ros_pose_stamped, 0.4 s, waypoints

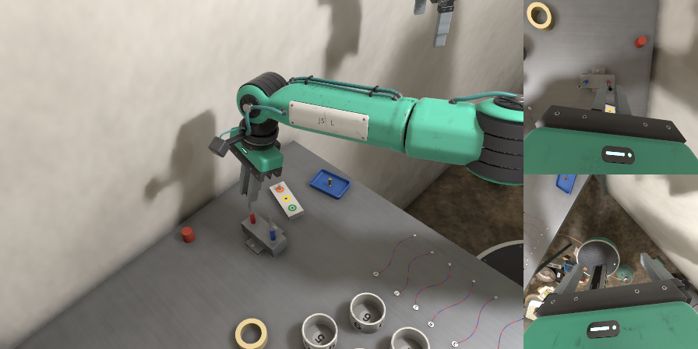R 435 -249 299, 0 0 -100, 0 -100 0, 110. L 824 -32 123, 26 14 -96, 49 -87 1, 15. Camera 765 568 818, 3 -68 -73, -99 7 -11
right_pose: {position: {x: 0.4353, y: -0.2494, z: 0.2990}, orientation: {x: -1.000, y: 0.000, z: 0.001, w: 0.001}}
right_gripper: {position: 0.1100}
left_pose: {position: {x: 0.8244, y: -0.0319, z: 0.1235}, orientation: {x: -0.957, y: -0.249, z: -0.143, w: 0.034}}
left_gripper: {position: 0.0155}

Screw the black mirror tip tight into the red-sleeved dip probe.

right_pose: {position: {x: 0.4353, y: -0.2495, z: 0.2991}, orientation: {x: -1.000, y: 0.000, z: 0.000, w: 0.000}}
left_pose: {position: {x: 0.8247, y: -0.0313, z: 0.1233}, orientation: {x: -0.952, y: -0.269, z: -0.143, w: 0.038}}
left_gripper: {position: 0.0005}
